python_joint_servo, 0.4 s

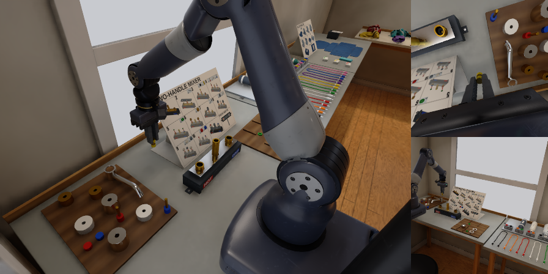R joints 0 42 84 0 54 0, 537 2 188, 0 0 -100, 0 100 0, 14. Torso joints 584. Base. Camera 56 388 655, 45 -65 -61, -81 -59 3
arm.servo_j([-0.003, 0.725, 1.469, 0.002, 0.942, 0.005])
arm.gripper.move(0.014)
torso.move(0.584)
base.move(0.000, 0.000, 0.000)

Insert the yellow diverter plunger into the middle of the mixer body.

arm.servo_j([0.181, 0.588, 1.655, -0.003, 0.897, -0.176])
arm.gripper.move(0.007)
